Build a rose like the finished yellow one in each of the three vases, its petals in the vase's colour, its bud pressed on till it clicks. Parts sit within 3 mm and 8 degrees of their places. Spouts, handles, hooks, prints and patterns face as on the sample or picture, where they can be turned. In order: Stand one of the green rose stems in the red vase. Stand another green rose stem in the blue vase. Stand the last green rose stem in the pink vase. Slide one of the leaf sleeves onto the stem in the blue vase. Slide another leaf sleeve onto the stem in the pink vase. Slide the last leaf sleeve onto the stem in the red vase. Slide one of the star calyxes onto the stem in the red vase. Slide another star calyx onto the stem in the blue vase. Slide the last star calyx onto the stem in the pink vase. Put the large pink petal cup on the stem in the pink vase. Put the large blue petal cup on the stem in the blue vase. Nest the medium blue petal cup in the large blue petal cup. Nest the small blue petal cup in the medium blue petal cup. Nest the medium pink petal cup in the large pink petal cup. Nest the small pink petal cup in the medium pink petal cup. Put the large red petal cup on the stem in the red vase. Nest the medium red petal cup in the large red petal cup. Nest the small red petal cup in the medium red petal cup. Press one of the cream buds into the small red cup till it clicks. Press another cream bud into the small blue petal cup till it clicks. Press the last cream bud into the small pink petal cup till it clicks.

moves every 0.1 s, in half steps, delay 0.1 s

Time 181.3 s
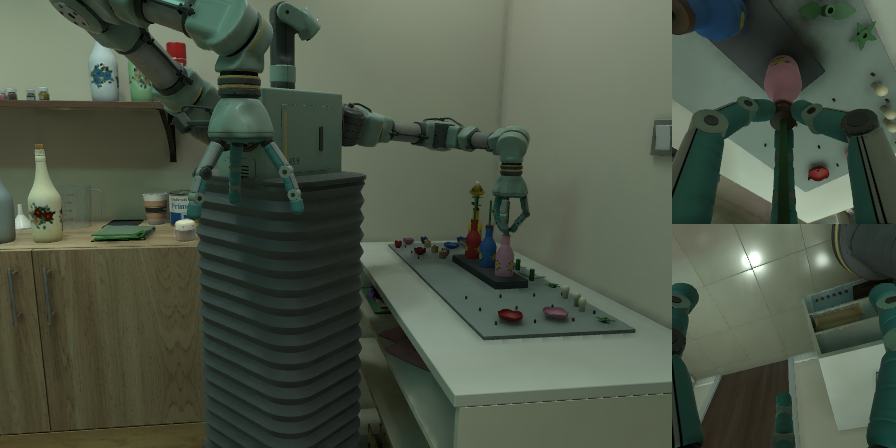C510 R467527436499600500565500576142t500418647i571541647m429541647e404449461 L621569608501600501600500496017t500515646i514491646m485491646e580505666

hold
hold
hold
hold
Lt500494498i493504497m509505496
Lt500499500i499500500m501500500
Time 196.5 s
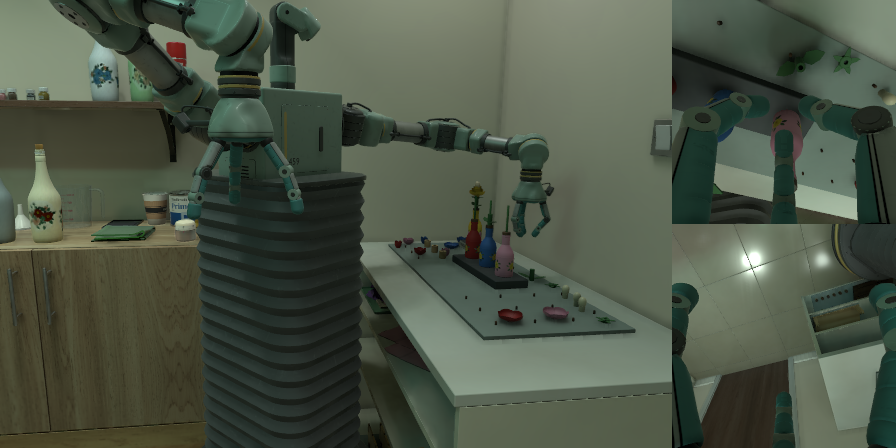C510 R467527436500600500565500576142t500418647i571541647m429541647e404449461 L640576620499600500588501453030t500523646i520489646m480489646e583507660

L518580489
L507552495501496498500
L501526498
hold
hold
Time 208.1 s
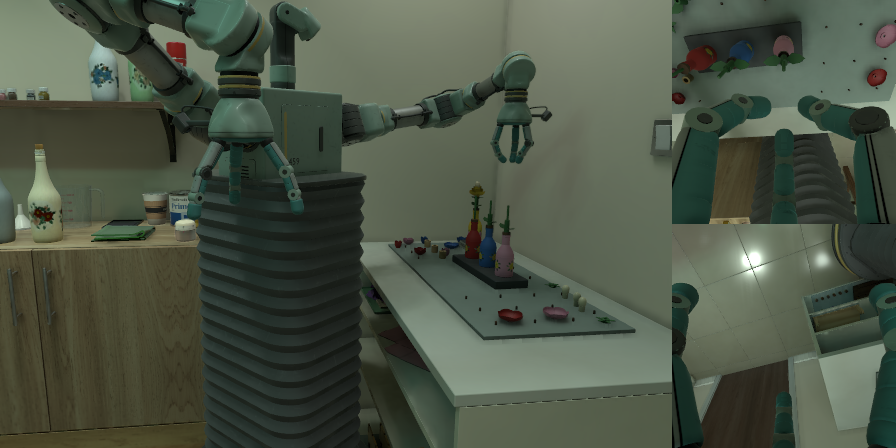C510 R467527436499600500565500576142t500418647i571541647m429541647e404449461 L620519608500600500556500417028t500522647i518489646m481489646e582486662

R497546501e505546496 L497544501e502546497
R497560501e505558496 L497560501e501558498
R499564502e505560496 L499562502e501560498
R497560501e505558496 L499560502e501558498
R497548501e504552500 L497546501e502552497
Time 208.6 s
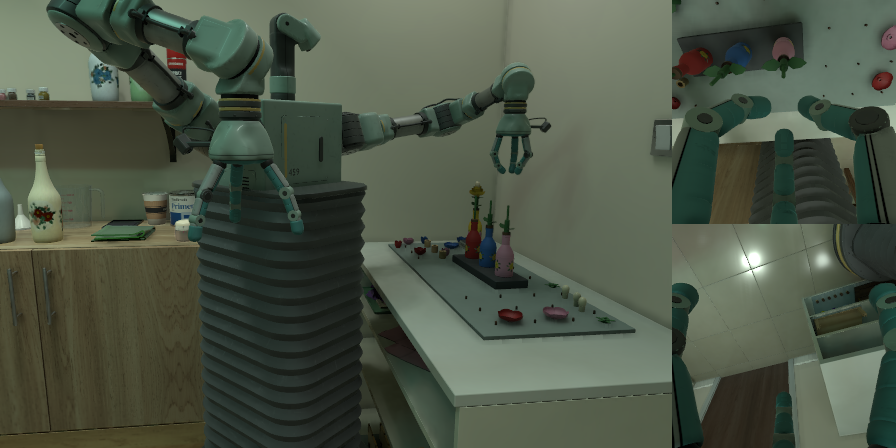C510 R467536436499600500565500576142t500418647i571541647m429541647e404457461 L620528608500600500556500417028t500522647i518489646m481489646e582494662

R497528501e503540502 L497528501e503538495
R497512501e503522502
hold
hold
hold
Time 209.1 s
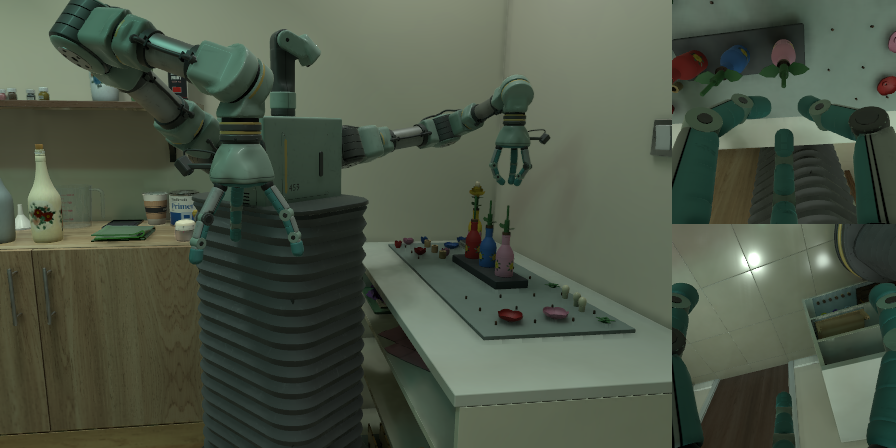C510 R467542436500600500565500576142t500418647i571541647m429541647e404464461 L620535608500600500556500417028t500522647i518489646m481489646e582501662

hold
hold
L500488509t500501500i501499501m499499501
L503480520
L510486544500496500500i501499500m499499500
L517506567500494500500
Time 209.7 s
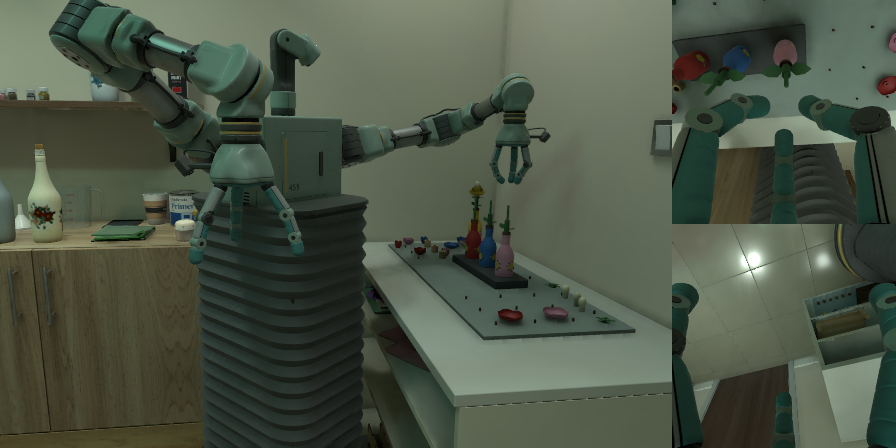C510 R467542436499600500565500576142t500418647i571541647m429541647e404464461 L621533610500600500556500417029t500523647i519489647m480489647e582501662

L525534590500486500500
L531554604500482500500
L534570611500476500500
L533576613501474498500
L532582610501472498500
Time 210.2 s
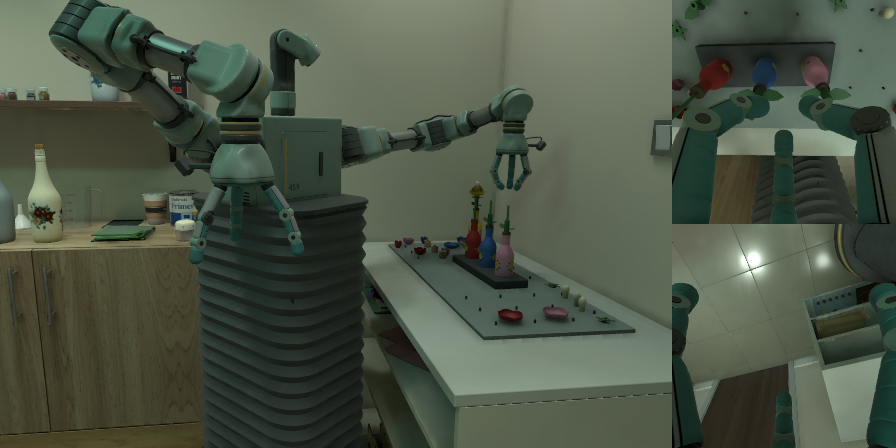C510 R467542436500600500565500576142t500418647i571541647m429541647e404464461 L626542628499600500565500424030t500523647i520488646m480488646e577505670

L531584609501472498500
L530586606501472498500
L531588604501472498500
L530592602501472498500
L528596598500472500500
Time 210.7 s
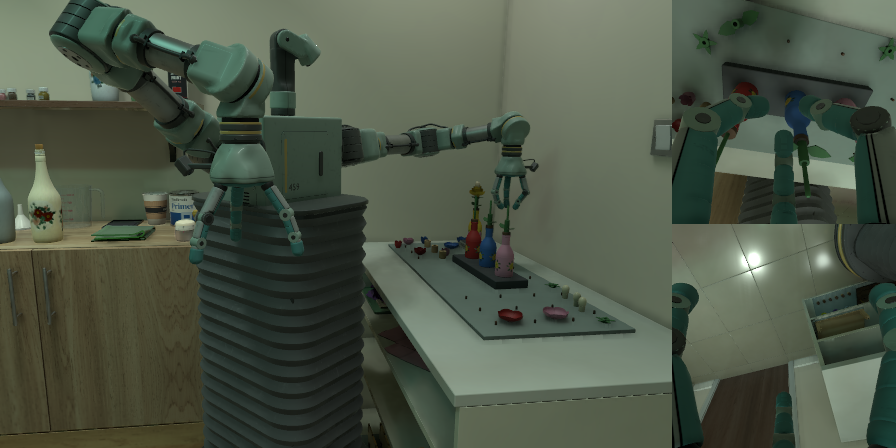C510 R467542436500600500565500576142t500418647i571541647m429541647e404464461 L633559649500600500578500438030t500523647i520488646m480488646e571511678

L526600593500472500500
L523604586501472498500
L521608573499476497500
L517606560499482497500
L510590540499488497500
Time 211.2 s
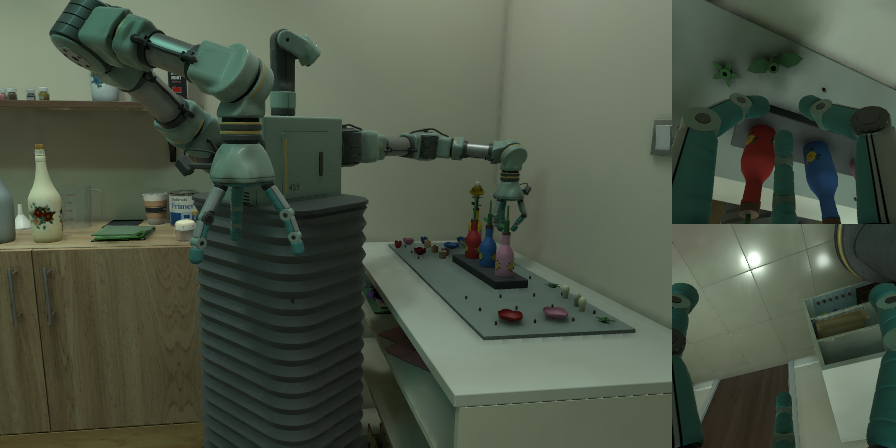C510 R467542436499600500565500576142t500418647i571541647m429541647e404464461 L639581667499600500588501453030t500523647i520488646m480488646e570514679

L506568522501494498500
L500540509
hold
L497502501
hold
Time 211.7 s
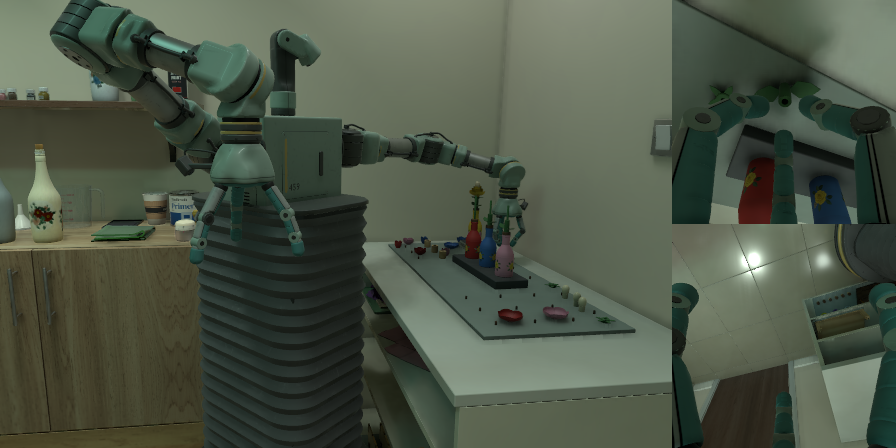C510 R467542436499600500565500576142t500418647i571541647m429541647e404464461 L640593671500600500590500457030t500523647i520488646m480488646e572516677

hold
L498496499
hold
L498498499
L498510499
L499522497
L499532497
L498536499
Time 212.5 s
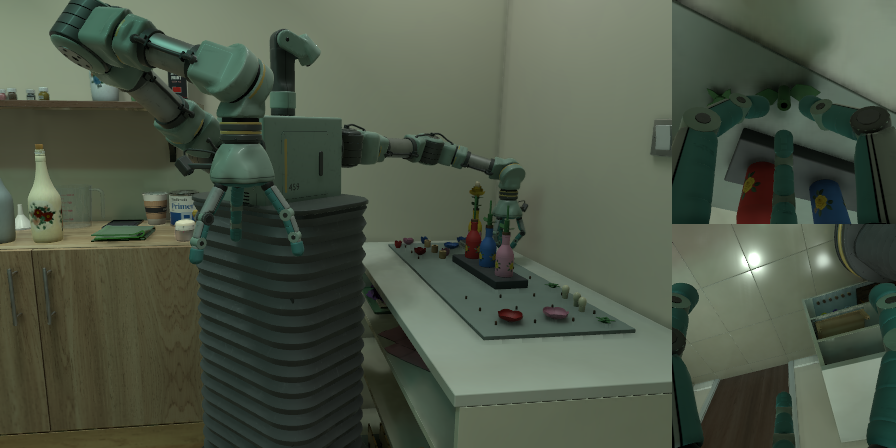C510 R467542436499600500565500576142t500418647i571541647m429541647e404464461 L640595671500600500590500457030t500523647i520488646m480488646e572516676

L497532501
L497528501
hold
L497506498
hold
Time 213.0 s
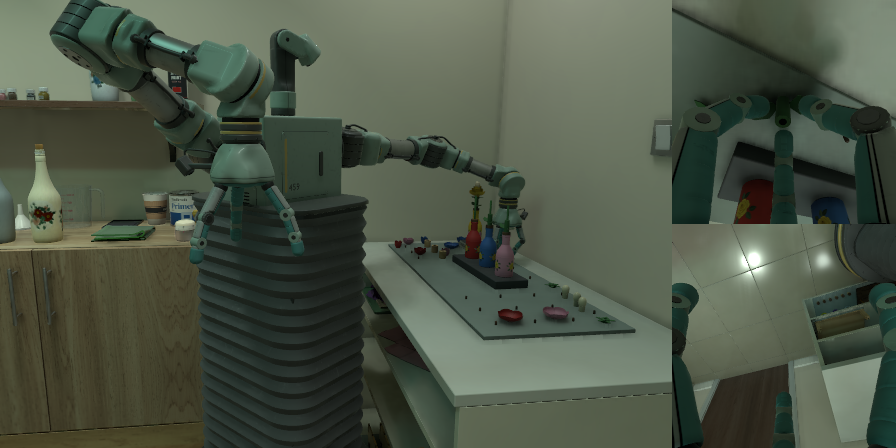C510 R467542436499600500565500576142t500418647i571541647m429541647e404464461 L640601670500600500590500457030t500523647i520488646m480488646e574518674

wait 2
Lt500495500i497502500m503502500
Li496502500m504502500
Lt500495500i496502500m504502500
Lt500495500i496503500m504502500
Lt500495500i496503500m504503500
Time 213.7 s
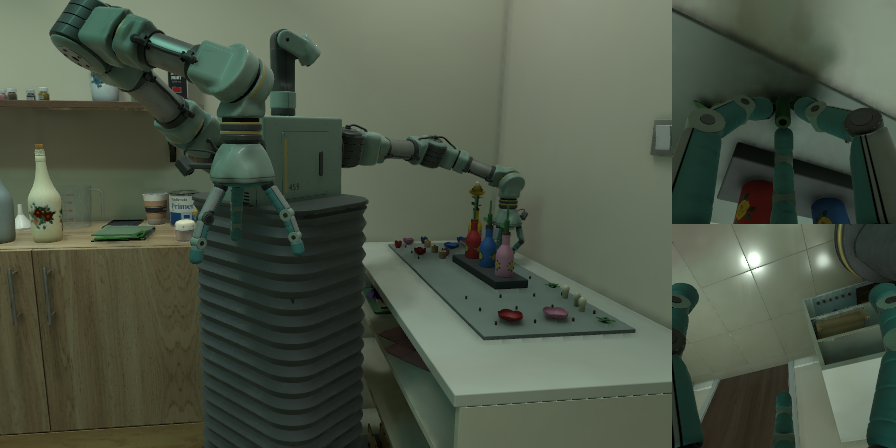C510 R467542436499600500565500576142t500418647i571541647m429541647e404464461 L640601670500600500590500457022t500518647i516490646m483490646e574518674

Lt500495500i496503500m504503500
Lt500495500i496502500m504503500
Lt500495500i496502500m504502500
Li495502500m505502500
Lt500497498i496502498m504502498
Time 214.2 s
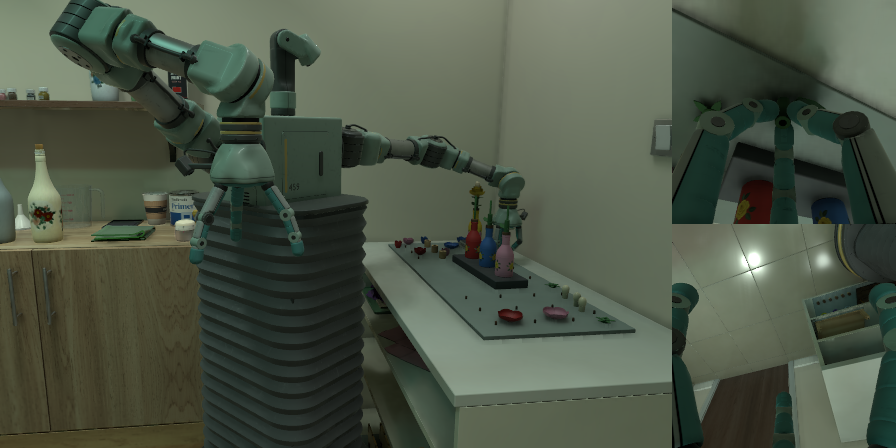C510 R467542436499600500565500576142t500418647i571541647m429541647e404464461 L640601670500600500590500457010t500511647i512493647m488493647e574518674

L497498501t500493495i491505494m509506494
Lt500489494i486508491m514508491
Lt500489494
hold
Lt500490495
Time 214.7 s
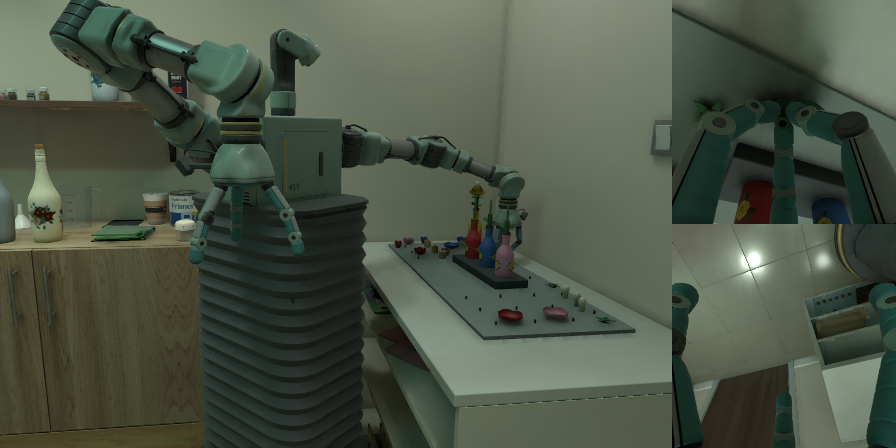C510 R467542436499600500565500576142t500418647i571541647m429541647e404464461 L640601671500600500590500457007t500510646i510494646m489494646e574518674

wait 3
L498494499
L498482499
L497466498
L494444499
L490424497
L485404494
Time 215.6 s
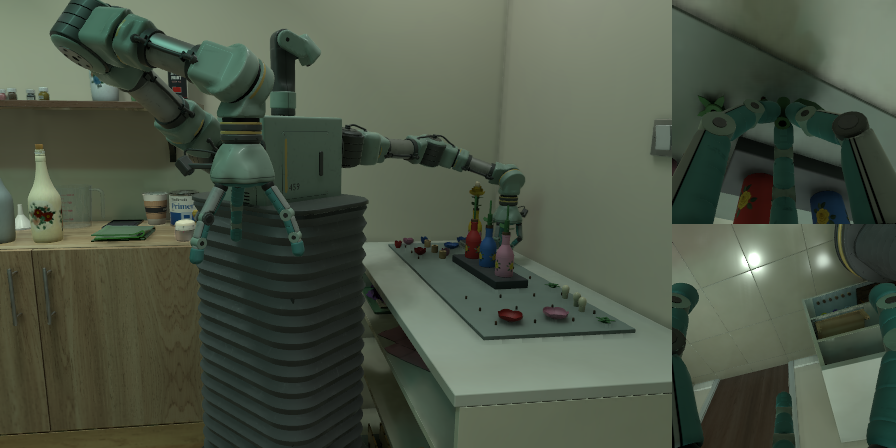C510 R467542436499600500565500576142t500418647i571541647m429541647e404464461 L640598670500600500590500456007t500510646i510494646m489494646e573517675

L478388490
L471376486
L465372485
L461370483
L458372481
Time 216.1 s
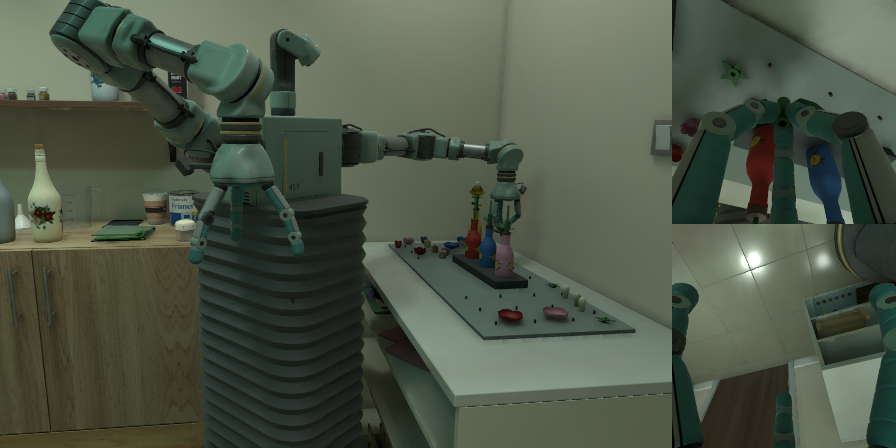C510 R467542436499600500565500576142t500418647i571541647m429541647e404464461 L636576668500600500590500456007t500510646i510494646m489494646e567513682

L455372477
L452374475m512509492
L450376474
L449382476
L458408481
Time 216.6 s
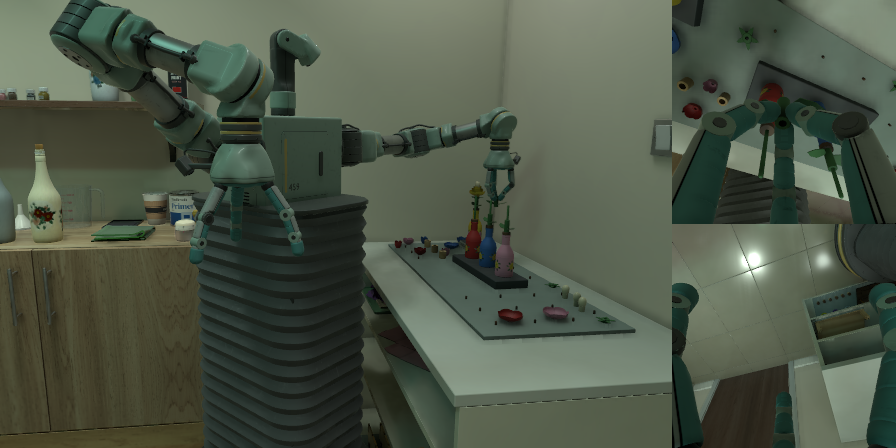C510 R467542436499600500565500576142t500418647i571541647m429541647e404464461 L628551664501600500590499456007t500510646i510494646m489494646e563511685

L471438486
L483462490
L487474495
Re503500499 L487476495e497482501
L487474495e496478500
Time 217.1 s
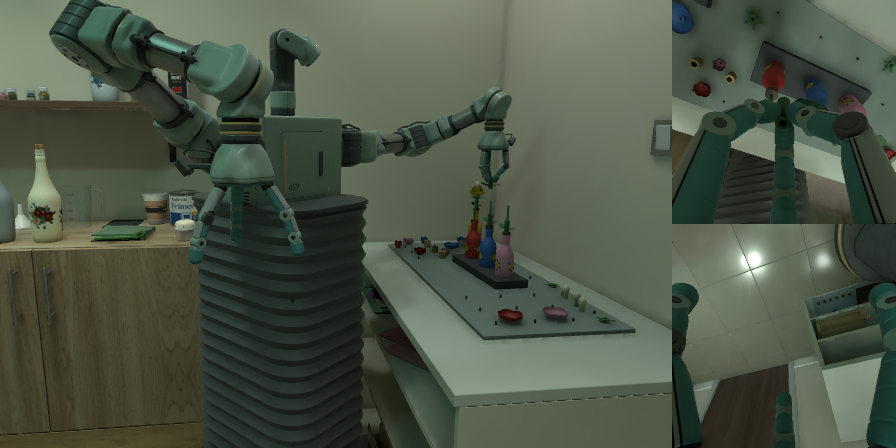C510 R467542436499600500565500576142t500418647i571541647m429541647e404464461 L622538661500600500590500457007t500510646i510494646m489494646e563510685

L485474494e495478502
L486470492e497480498
L484472491e501488498
L482476492e497490501
L480480491
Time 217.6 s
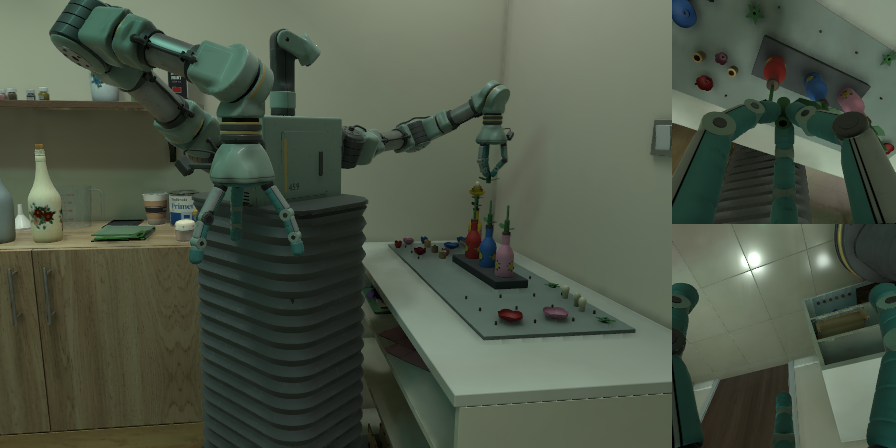C510 R467542436499600500565500576142t500418647i571541647m429541647e404464461 L620533660500600500590500457007t500510646i510494646m489494646e563506685

hold
hold
L494496499
Li487508492m513507492
hold
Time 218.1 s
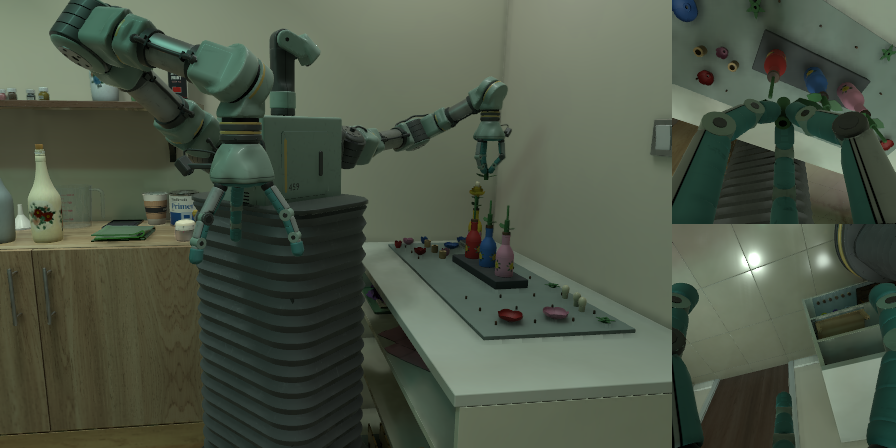C510 R467542436499600500565500576142t500418647i571541647m429541647e404464461 L618531659500600500590500457007t500510646i510494646m489494646e562505686

hold
hold
R497498501
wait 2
L486502504500502500500
L477508503500504500500
L473510503500512500500
